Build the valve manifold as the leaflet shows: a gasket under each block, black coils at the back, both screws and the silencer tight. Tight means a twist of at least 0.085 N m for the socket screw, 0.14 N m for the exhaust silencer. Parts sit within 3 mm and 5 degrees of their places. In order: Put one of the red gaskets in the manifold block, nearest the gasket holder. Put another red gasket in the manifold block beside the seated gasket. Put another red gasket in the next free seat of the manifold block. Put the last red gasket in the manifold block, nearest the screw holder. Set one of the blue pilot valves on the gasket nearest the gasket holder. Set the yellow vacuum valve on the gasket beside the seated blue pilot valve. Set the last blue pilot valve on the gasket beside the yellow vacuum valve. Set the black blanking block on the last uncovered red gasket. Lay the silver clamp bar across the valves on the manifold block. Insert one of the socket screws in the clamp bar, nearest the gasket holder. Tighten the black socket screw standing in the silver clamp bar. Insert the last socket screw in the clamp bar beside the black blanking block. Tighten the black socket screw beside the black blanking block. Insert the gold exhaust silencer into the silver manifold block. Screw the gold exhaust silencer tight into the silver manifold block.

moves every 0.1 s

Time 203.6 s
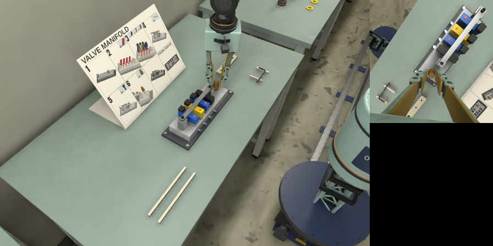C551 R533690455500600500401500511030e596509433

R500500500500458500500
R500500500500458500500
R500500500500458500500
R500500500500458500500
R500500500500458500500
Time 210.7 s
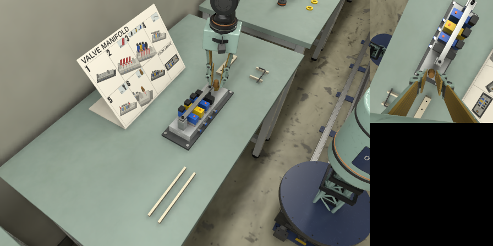C551 R533691455500600500402500518030e596509433

R500500500500458500500
R500501500500458500500
R500500500501458500500
R500500500501458500500
R500500500500458500500
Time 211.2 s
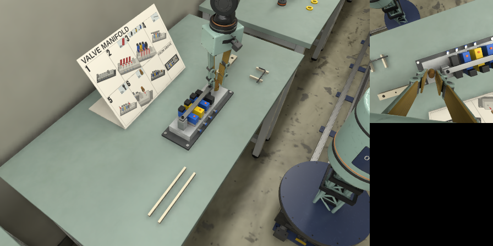C551 R533691455500600500417500445030e596509432

R500500500500458500500
R500500500500458500500
R500500499500459500500
R500500500500458500500
R500500500500458500500
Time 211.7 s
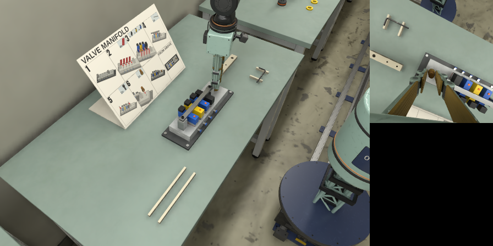C551 R533691455500600500478500402030e596509433

R500500500500458500500
R500500500500458500500
R500500500500458500500
R500500500500458500500
R500501501501458500500
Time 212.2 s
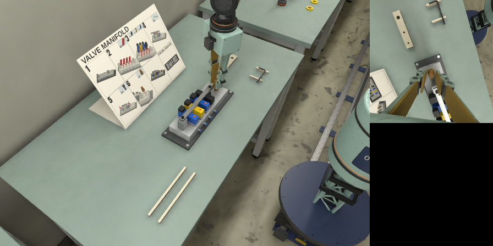C551 R533691455500600500545500411030e596509433

R500500500501458500500
R500499500500458500500
R500500500500459500500
R500500500500465500500
R500500499500476500470
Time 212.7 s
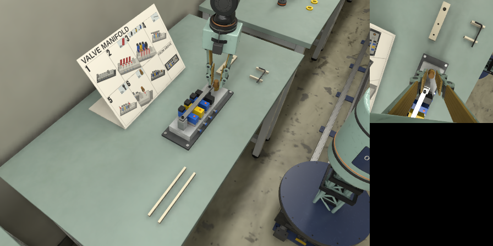C551 R533691455500600500596500471030e596509433

R500500500500487500500
hold
hold
hold
hold
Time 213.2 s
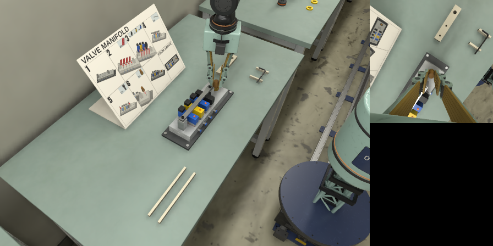C551 R533691455500600500598500483021e596509433

R500500500500517500500
R500500500500534500500
R500500500500542500500
R500500500500542500500
R500500500500542500500
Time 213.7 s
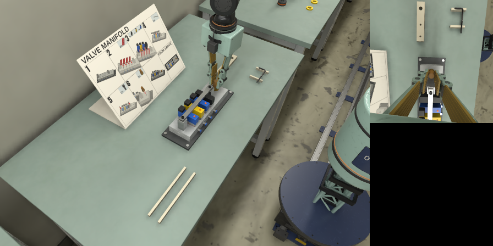C551 R533691455500600500570500429021e596509433

R500500500500542500500
R500500500500542500500
R500500500500542500500
R500500500500542500500
R500500500500543500500
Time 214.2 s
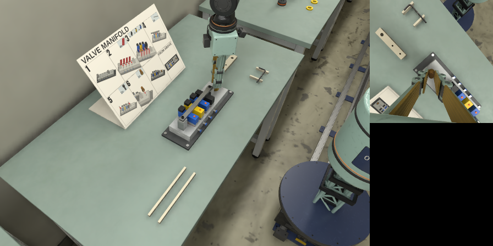C551 R533691455500600500508500400021e596509433

R500500500500542500500
R500500500500542500500
R500500500500542500500
R500500500500542500500
R500500501500542500500
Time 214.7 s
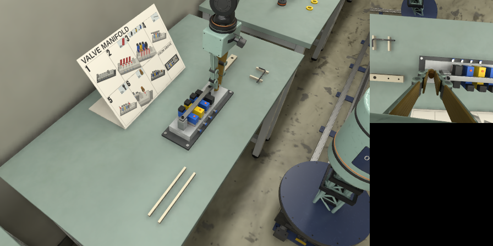C551 R533691455500600500431500428021e596509433

R500500500500542500500
R500500500500542500500
R500500500500542500500
R500500501500542500500
R500500501500542500500
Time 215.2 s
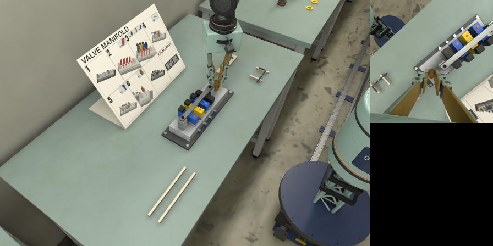C551 R533691455500600500400500495021e596509433

R500500500500542500500
R500500500500542500500
R500500500500542500500
R500500501500542500500
R500500501500542500500
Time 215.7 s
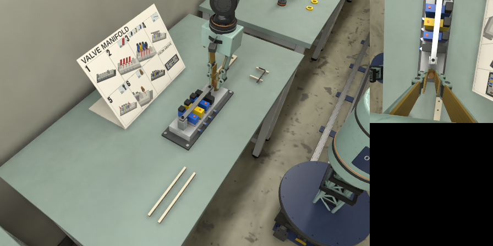C551 R533691455500600500425500566021e596509433

R500500500500542500500
R500500500500542500500
R500500500500542500500
R501500501500542500500
R501500500500538500500
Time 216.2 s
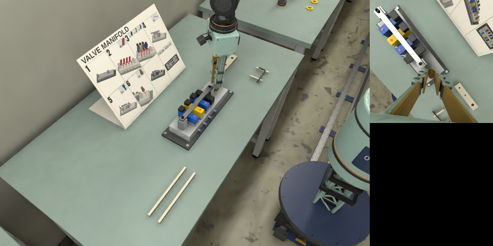C551 R533691455500600500492500600021e596509433

R500500500500527500500
R500500500500516500513
R500500500500507500500
hold
hold
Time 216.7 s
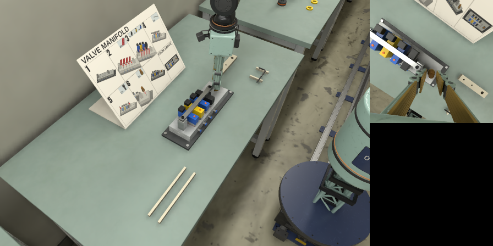C551 R533691455500600500513500599034e596509433

R500500500500493500500
R501502500500478500500
R500503500500464500500
R500504500500458500500
R500504500500458500500
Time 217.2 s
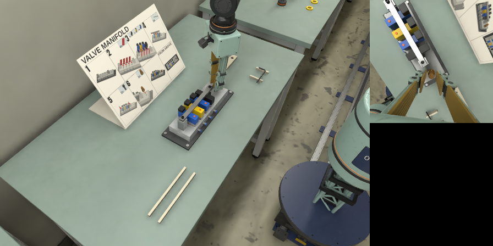C551 R533692455500600500462500593034e595510433

R500504500500459500500
R500503500500458500500
R500502500500458500500
R500503500500458500500
R500503500500458500500
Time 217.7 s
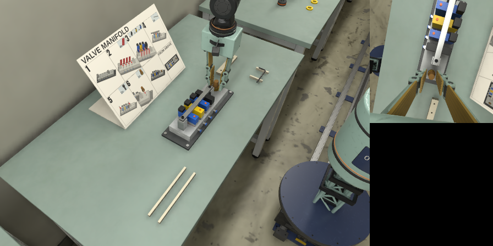C551 R533694455500600500409500541034e594511433

R500502500500459500500
R500501500500461500500
R500502500500470500500
R500501500500482500466
R500500500500492500500
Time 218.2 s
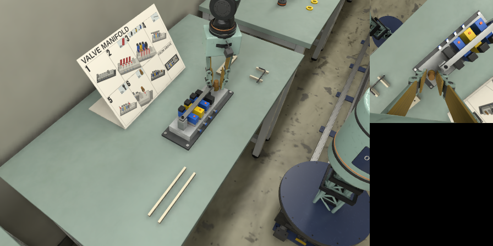C551 R533695455500600500401500489030e593511434

hold
hold
hold
hold
R500501500500517500500
R500501500500534500500
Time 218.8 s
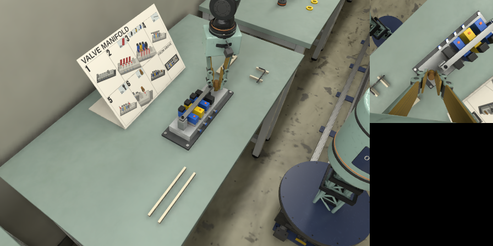C551 R533695455500600500400500490026e593511434

R500501500500542500500
R500501500500543500500
R500501500500543500500
R500501500500543500500
R500501500500543500500
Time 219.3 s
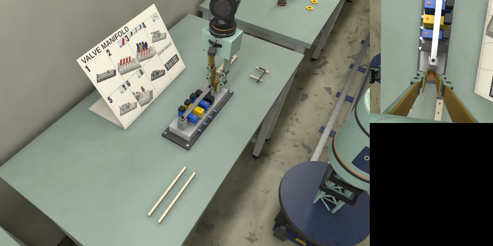C551 R533695455500600500425500567026e593511434

R500501500500544500500
R500500500500540500500
R501501500501530500500
R501500500501518501500
R500500500500508500500
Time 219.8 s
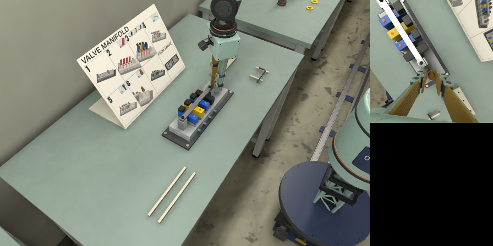C551 R533695455499600501476499597026e594511433

hold
R500500500500501500500
hold
hold
R500500500500501500510
R500500500500501500508
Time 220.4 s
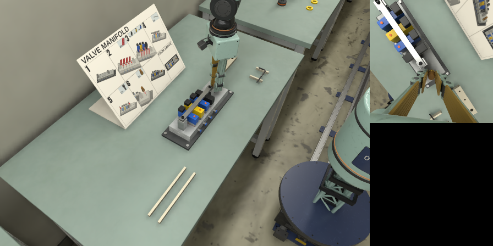C551 R533695455500600500478500597026e593511433

hold
hold
R500500500500500500500
hold
R500498500
R500492500
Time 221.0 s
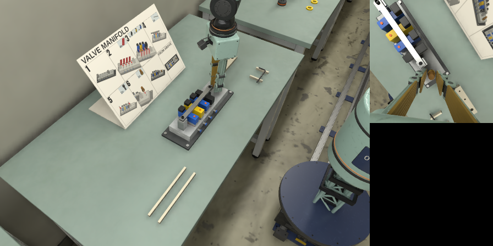C551 R533694455500600500478500598034e594511433

R500481500
R501467499
R504456497500500500536
R511452493
R516455489
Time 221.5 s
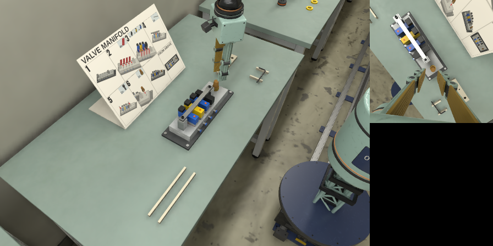C551 R535677454499600500478499598043e606501429

R518461487
R516470489
R512479493
R508488496
R503495498
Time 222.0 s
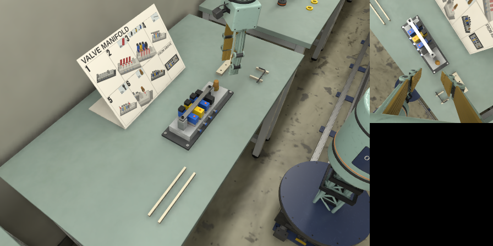C551 R542662449499600501478499598070e620492422

hold
hold
hold
hold
hold
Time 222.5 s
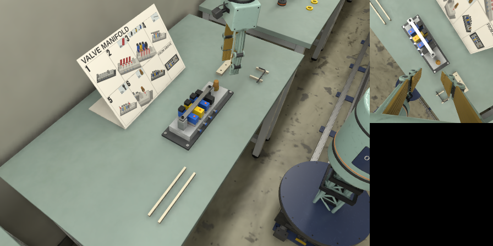C551 R542662448500600500478500598070e620493423

hold
hold
hold
hold
hold
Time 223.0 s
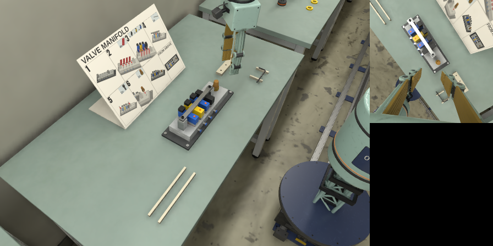C551 R542662448500600500478500598070e620493423

done
